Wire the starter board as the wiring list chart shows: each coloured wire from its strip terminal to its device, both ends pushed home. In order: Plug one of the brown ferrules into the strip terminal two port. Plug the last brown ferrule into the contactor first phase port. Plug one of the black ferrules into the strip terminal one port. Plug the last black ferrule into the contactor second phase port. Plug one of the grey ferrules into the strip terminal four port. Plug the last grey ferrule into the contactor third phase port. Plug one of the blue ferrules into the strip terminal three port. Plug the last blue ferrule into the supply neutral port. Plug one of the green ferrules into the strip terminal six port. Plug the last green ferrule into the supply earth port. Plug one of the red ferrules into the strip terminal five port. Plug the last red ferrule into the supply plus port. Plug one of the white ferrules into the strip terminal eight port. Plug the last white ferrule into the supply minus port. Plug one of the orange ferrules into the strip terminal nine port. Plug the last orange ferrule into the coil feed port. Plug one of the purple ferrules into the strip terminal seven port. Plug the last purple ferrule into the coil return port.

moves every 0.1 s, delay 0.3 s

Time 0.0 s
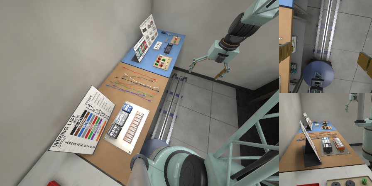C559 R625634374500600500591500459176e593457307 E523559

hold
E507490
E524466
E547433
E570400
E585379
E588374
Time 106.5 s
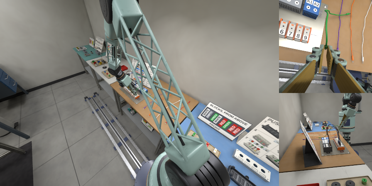C543 R487672441545588513565477428008e482498373 E480544

R483520545514500505500
R489524531509499504500
R494523518
R498517508
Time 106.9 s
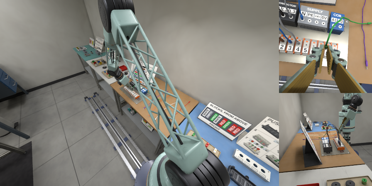C543 R480678459541587527564494424008e479507378 E480544

R499510503502499501500
hold
hold
hold
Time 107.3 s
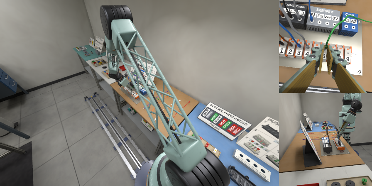C543 R478685464539587532565498424008e478513382 E480544

hold
hold
hold
hold
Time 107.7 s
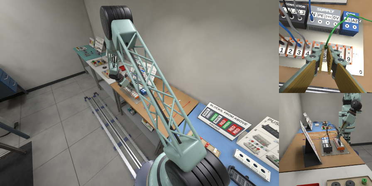C543 R478685464539587532565499424008e478513382 E480544

hold
R500501500
R500503500501500500500
R500505500502500499500
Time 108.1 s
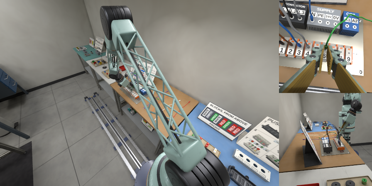C543 R478685464539587532565499424008e478513382 E480544

R500506500
R500505500
R500505500
R500505500
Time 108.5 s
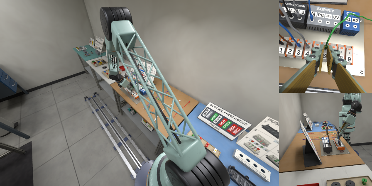C543 R478687464539586533565499424008e477514382 E480544

R500506500
R501507500
R501508500
R501508500
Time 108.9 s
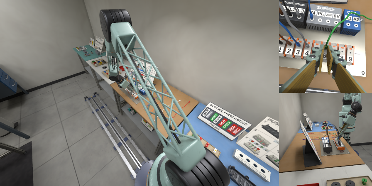C543 R478689464540585534565500424008e476516383 E480544

R500509499
R500511499
R501513499
R501512500
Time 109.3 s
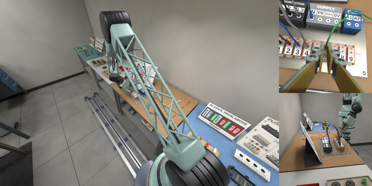C543 R478690465540585534565500424008e475517383 E480544

hold
hold
R501505500
R501501500498500502510
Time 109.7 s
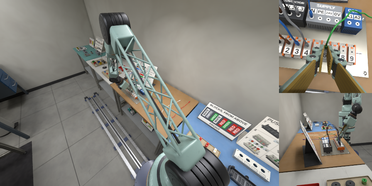C543 R478692464541585535565500424008e474518384 E480544

R501500500
hold
R500500500
R499499499
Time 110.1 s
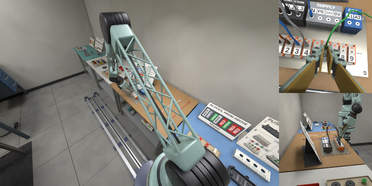C543 R478691464540586533565499424010e475518384 E480544

R497493497
R495487495
R495476490499497498500
R496469486496494495500
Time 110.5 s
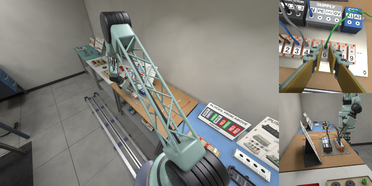C543 R478691464539586533565499424018e476517383 E480544

R504465480490488490500
R513468477485483485500
R523475478481480482500
R528481481478480481500
